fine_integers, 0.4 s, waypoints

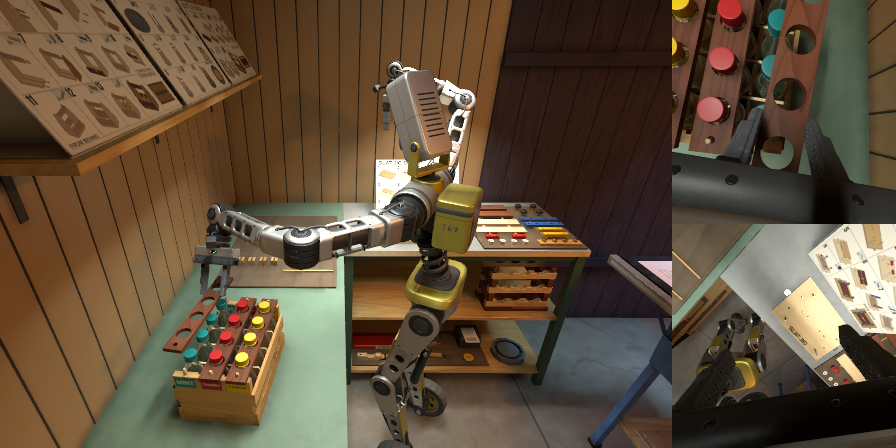R 302 -354 505, 0 0 -100, 0 -100 0, 110. L 451 550 208, -17 49 -85, 94 33 0, 45. Base. Camera -238 1107 826, 43 -78 -45, -88 -48 0
30238,-35439,50548,31389,9,-27,11000,45063,54962,20760,-15363,-21720,-4304,4484,0,0,0

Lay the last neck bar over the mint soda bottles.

30165,-35488,50551,31399,8,-7,11000,45235,54825,20792,-15326,-21692,-4315,3492,-1,0,704
